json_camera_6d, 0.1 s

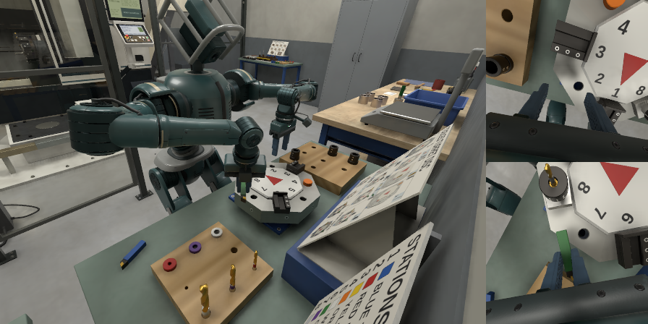R 1 79 674, -5 72 69, 100 3 4, 15. L 146 -49 876, -5 86 51, -66 36 -66, 60. Base. Camera 1350, 4 -86 -51
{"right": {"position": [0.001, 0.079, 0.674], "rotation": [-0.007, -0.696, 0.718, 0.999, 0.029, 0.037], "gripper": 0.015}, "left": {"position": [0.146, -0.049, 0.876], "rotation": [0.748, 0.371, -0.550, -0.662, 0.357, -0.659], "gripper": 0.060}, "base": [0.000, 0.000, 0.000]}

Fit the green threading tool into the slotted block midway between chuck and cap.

{"right": {"position": [0.056, 0.080, 0.654], "rotation": [0.004, -0.695, 0.719, 0.999, 0.034, 0.027], "gripper": 0.000}, "left": {"position": [0.201, -0.056, 0.900], "rotation": [0.771, 0.350, -0.532, -0.635, 0.376, -0.675], "gripper": 0.060}, "base": [0.000, 0.000, 0.000]}
